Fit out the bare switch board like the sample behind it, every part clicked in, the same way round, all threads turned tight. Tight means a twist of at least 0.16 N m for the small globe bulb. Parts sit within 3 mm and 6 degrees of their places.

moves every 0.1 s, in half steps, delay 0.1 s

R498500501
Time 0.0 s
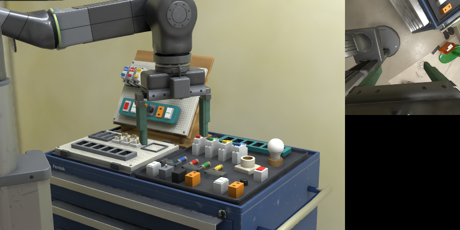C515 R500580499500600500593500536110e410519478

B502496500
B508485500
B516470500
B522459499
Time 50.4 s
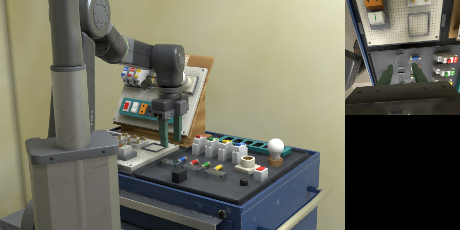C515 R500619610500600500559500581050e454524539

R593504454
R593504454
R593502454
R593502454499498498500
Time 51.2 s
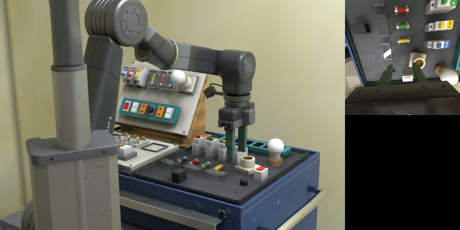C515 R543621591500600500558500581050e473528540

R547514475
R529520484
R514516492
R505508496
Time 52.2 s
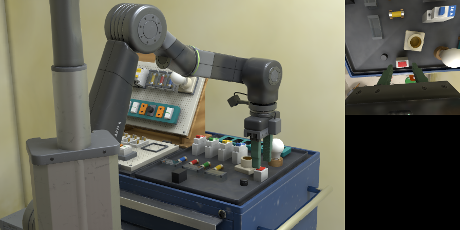C515 R555625585500600500558500581050e481532541

hold
hold
R498516499500502500500
R496532499
R498532499
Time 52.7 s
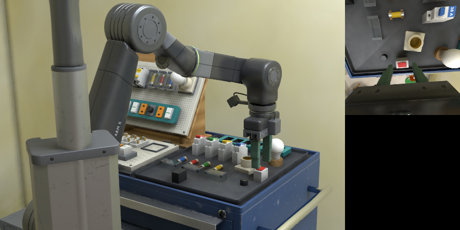C515 R555626585500600500559500581050e481532542

R498522499
hold
R498502501
hold
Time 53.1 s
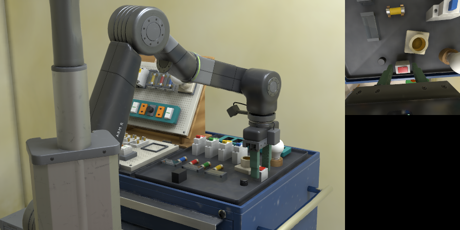C515 R555632585500600500559500581050e482533543

hold
R499498498500500500460
R499498498500500500460
R498500499500500500460
R498500499500500500461
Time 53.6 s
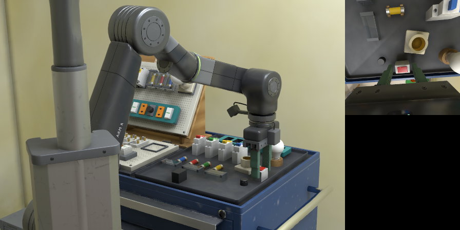C515 R555632585500600500559500581040e482533543

R498494499
R498468499
R490442501
R460438507
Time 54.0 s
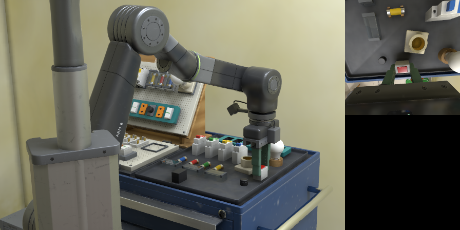C515 R555629585500600500559500581035e482532542

R427448514
R408466519
R400480519
R399488524
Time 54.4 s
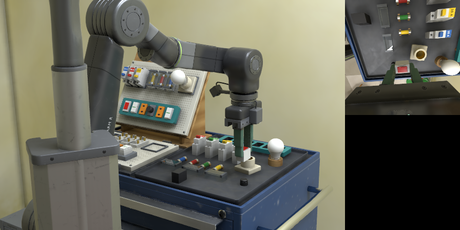C515 R541618587501600500559500581035e470526537

R400490527
R401490531
R402490535
R403492541
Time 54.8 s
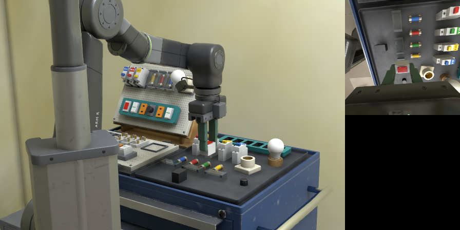C515 R519616594501600500559500581035e458522533

R404492545
R407492546
R407494548
R408494550
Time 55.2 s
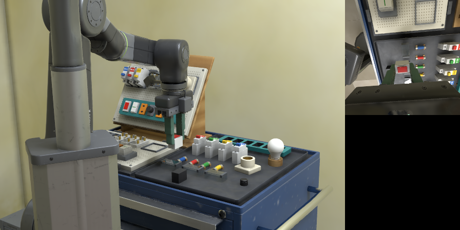C515 R498614603501600500559500581035e451521531

R408494550
R410494552
R411494553
R411494555
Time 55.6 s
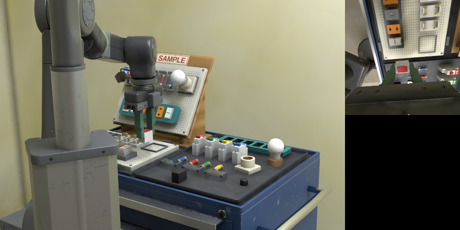C515 R478613615501600500559500581035e446522534

R411494555
R413494553
R413494553
R411494553
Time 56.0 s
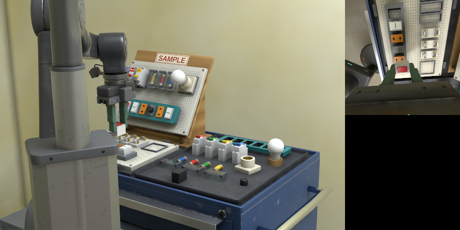C515 R458612627501600500559500581035e441524541

R411496553
R415502552
R422512548
R446530531
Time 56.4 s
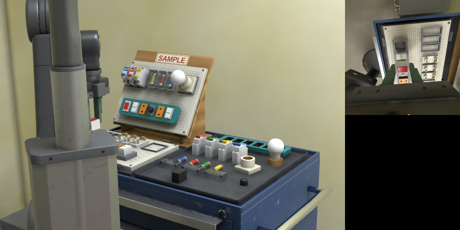C515 R439612640501600500559500581035e435528551

R473544514
R490544503
R498534501
R501518498
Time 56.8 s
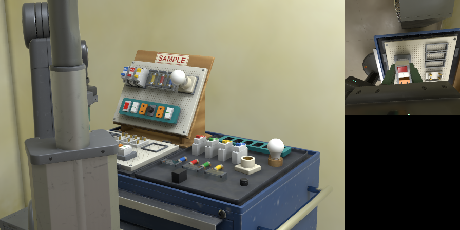C515 R430620645500600500559500581035e431531557

hold
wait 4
R501498498
hold
R501498496
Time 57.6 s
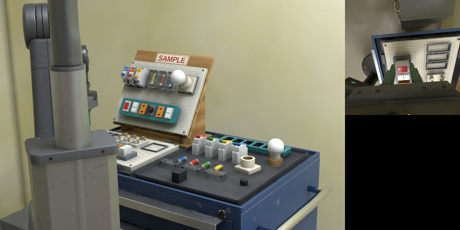C515 R431622645500600500559500581035e431531558

hold
hold
hold
R502502499
R502506499
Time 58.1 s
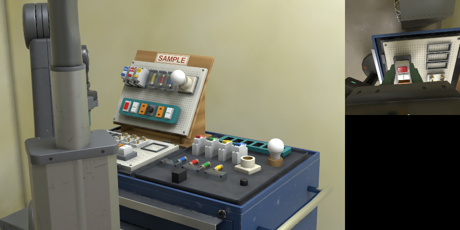C515 R431623644500600500559500581035e431531557

R501510498
R499512496
R499518498
R499526498
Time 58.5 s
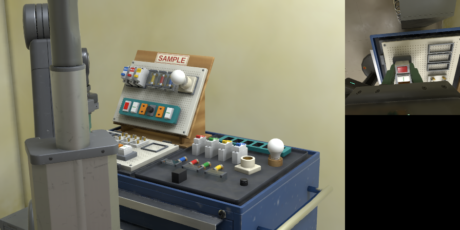C515 R431625644500600500559500581035e431531558

R499532498
R499538498
R499536498
R499528498
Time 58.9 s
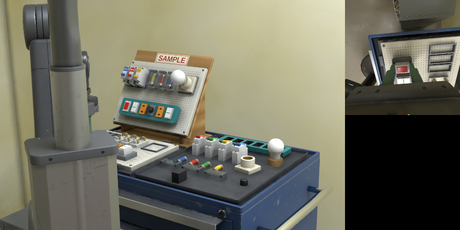C515 R431627644500600501559499581035e431532559

R499512498
R499498498
R499494498
hold
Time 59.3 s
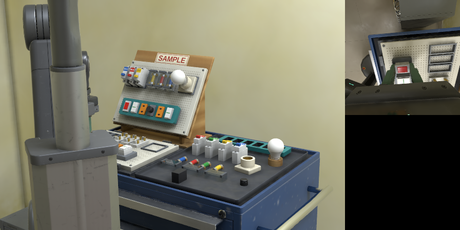C515 R431627644500600500559499581035e431532559

hold
R499494498498500501535
hold
hold
hold
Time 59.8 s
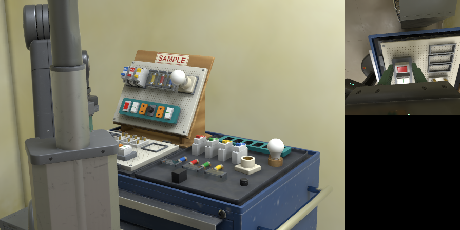C515 R431626645500600500559500581058e431532559

hold
hold
R505484496
R515458494
R538448487
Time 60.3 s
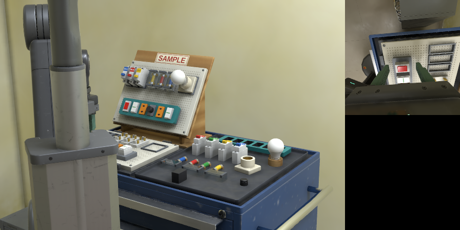C515 R431625644500600499559500581070e431532559

R569458479
R590474473
R598486471
R598492471
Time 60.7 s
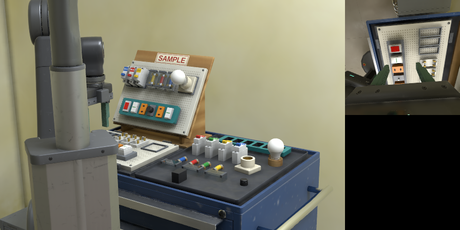C515 R445616641500600500559500581070e437528553

R598496471
R600496473
R600496473
R599496475
